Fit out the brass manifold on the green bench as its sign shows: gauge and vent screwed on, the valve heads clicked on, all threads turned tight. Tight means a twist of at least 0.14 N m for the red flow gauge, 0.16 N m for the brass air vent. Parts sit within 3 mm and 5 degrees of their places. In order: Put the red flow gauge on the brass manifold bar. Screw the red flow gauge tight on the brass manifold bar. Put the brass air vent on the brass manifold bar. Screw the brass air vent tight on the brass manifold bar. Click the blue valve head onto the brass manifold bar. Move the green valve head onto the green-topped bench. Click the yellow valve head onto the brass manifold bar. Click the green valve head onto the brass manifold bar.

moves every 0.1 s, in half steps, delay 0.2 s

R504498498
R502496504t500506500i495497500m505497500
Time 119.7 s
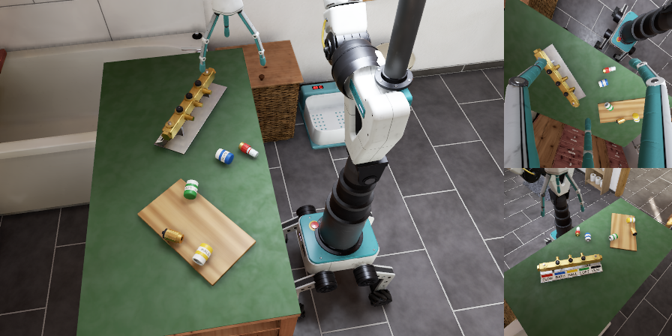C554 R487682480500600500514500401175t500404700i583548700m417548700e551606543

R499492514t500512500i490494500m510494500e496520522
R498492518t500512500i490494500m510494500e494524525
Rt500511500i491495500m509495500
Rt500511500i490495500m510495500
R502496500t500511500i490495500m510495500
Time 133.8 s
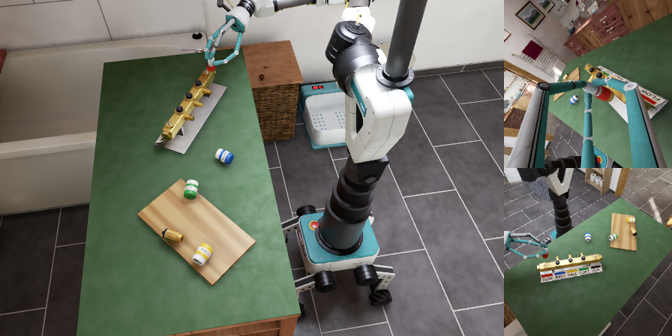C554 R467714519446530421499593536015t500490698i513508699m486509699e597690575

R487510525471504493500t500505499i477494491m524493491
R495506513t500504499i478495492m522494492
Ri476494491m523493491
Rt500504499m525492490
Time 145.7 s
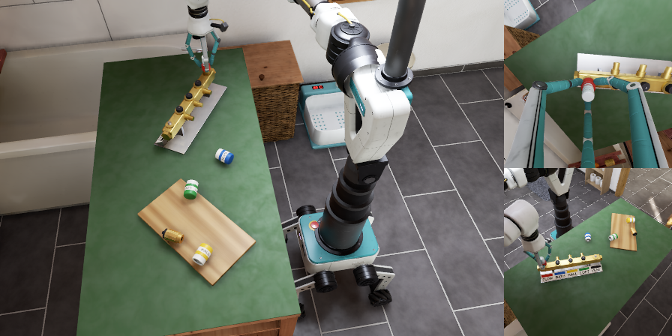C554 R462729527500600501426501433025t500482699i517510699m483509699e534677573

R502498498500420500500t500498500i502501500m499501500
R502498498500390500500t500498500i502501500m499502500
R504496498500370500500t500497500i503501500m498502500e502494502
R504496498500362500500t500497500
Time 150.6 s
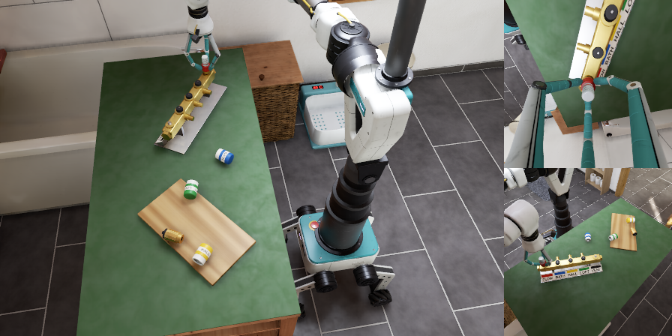C554 R462729527500600501425500566026t500481699i517510699m484510699e534677573

R502496498500638502500
R502496498500638502500e504496504
R502496498500636502500
R502496500500636502500
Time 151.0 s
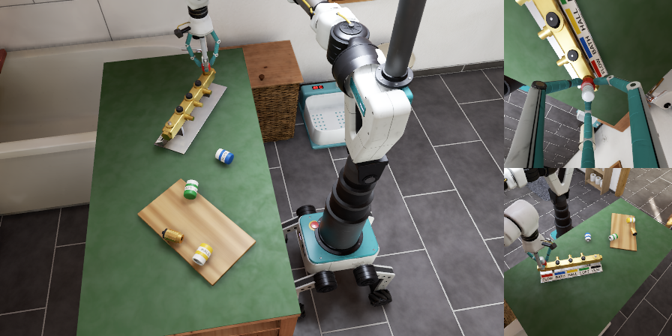C554 R462729526500600501494499600026t500481699i517510699m484510699e534677573

R502498500500636502500
R502496500500636502500
R502498498500636502500
R504498498500638500500t500508498i489496497m510493497
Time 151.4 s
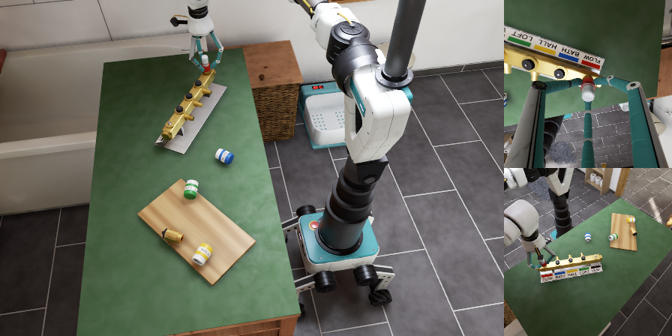C554 R462729526500600501565500576026t500481699i517510699m483509699e535676573

R504496498500638500500t500509497i488495496m511492496
R502496500500638500500t500507498i491496497m508494497e504496504
R504496500500636502500
R504496498500636502500
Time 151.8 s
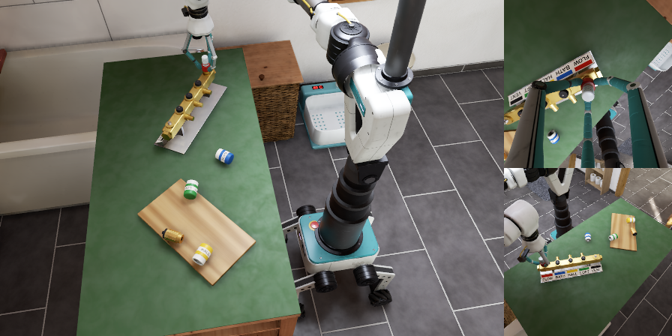C554 R462729526500600500600500507026t500481699i516510699m483509699e535677573

R504498498500636502500m509494497
R502498498500636500500
R502496498500636500500
R502496498500638500500
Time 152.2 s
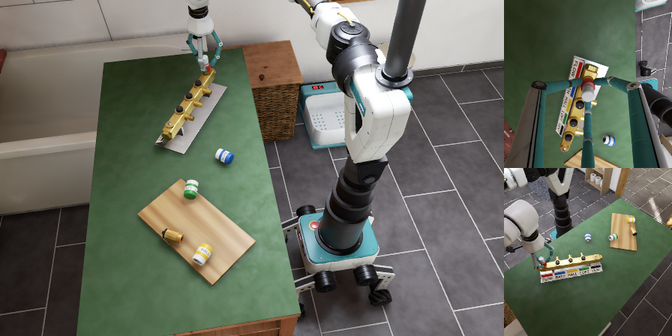C554 R462730527500600500576500435026t500481699i516510699m483509699e535676573

R504496498502638502500
R504496498502638502500
R504498498500636502500e504496504
R502498498500636502500
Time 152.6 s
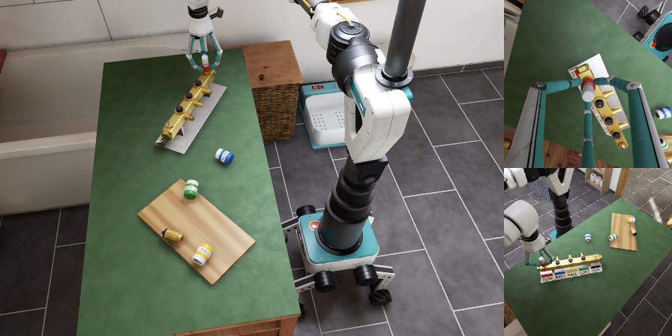C554 R462730527500600500518500402026t500481699i516510699m483510699e535677573

R502496498500630502500
R502496498500594500500
hold
hold
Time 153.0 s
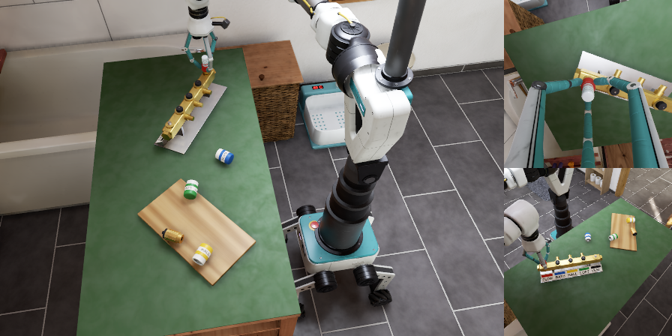C554 R462730527500600501436501423026t500481699i517510699m483510699e535676573

hold
hold
hold
R504496498500496500500t500503499i495498499m504497499
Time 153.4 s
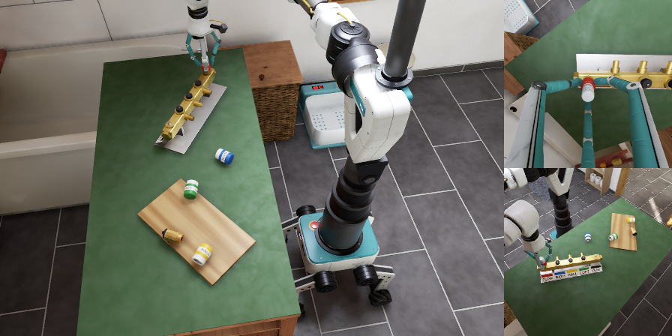C554 R462730527500600501421501439026t500481699i517510699m483510699e534676573

R504496498500490500500t500501500i500500501m500500501
R504496498500474500500t500499500i501500500m499500500
R502498498500454500500t500498500i501501500m499501500
R502498498500420500500t500498500i502501499m499501499
R502498498500390500500t500497500i503501500m498502500
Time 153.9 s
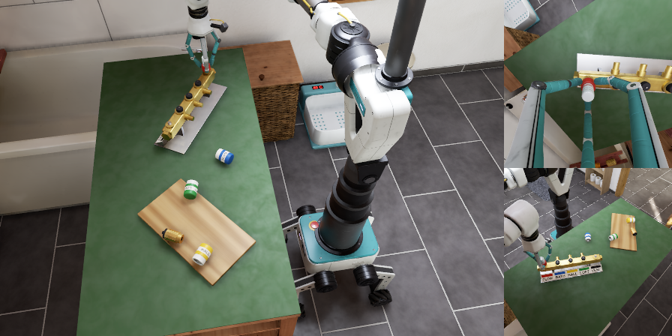C554 R462729527500600501426501432029t500480699i518511699m482510700e535676573

R502496498500370500500i502501500
R502498498500362498500t500498500i502500500m498501500
R504498498500358498500i501500500
R502498498500356498500t500499500e504496504
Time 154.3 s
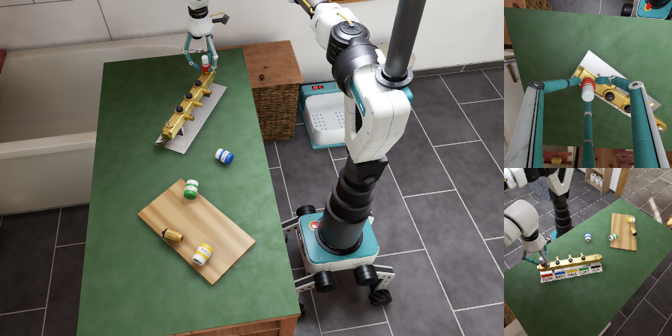C554 R462730527500600501479501402034t500477699i520512699m480512700e535677573

R502496498500356500500
R502496500500356500500
R504496498500356500500
R502498498500356500500
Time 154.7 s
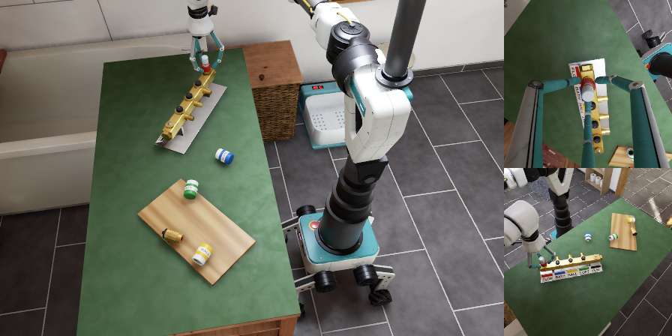C554 R462730527500600500548500412036t500476699i521512699m479512699e535676573

R502496498500358500500
R504498498500358500500
R504498498500356500500
R502496498500356500500
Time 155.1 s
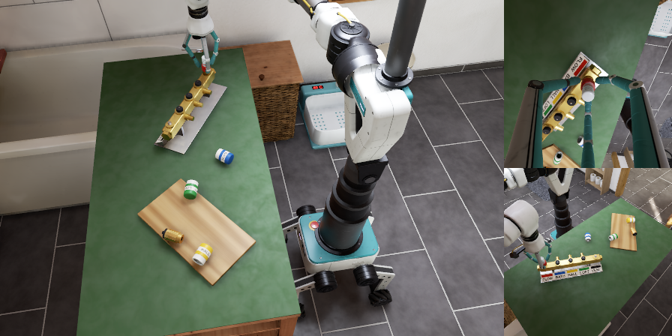C554 R462730527500600500599500485036t500476699i521512699m479512699e535677573

R502496498502356500500e502498502
R502498498502356498500
R502498498500356498500
R504496498500356498500
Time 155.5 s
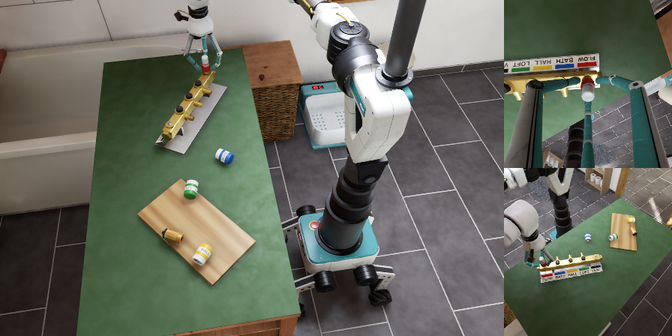C554 R462730527500600501578500562036t500476699i521512699m479512699e535677573

R504496498500358500500
R504496498500358500500
R502498498500356498500e504498504
R502498500500356498500
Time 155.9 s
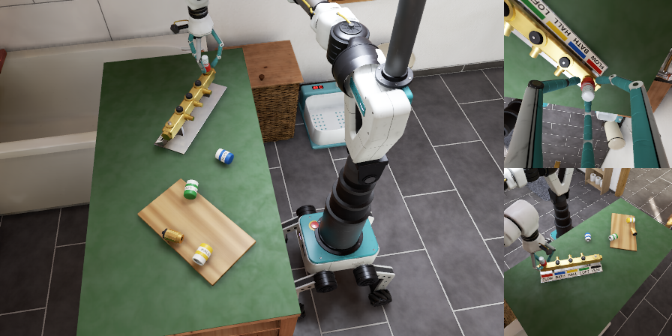C554 R462729527500600501518499598036t500476699i521512699m479512699e534677573

R502498498500356498500
R502496498500356500500
R504498498500356500500
R502496498500356500500
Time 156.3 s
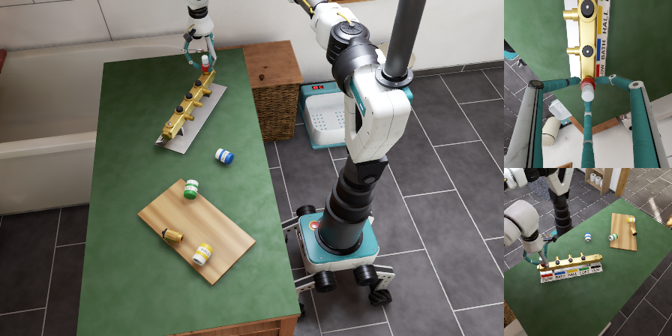C554 R462730527500600501432500574036t500476699i521512699m479512699e535677573

R502496498500358498500
R502496498500364498500
R502498498500402498500
R502498498500446500500
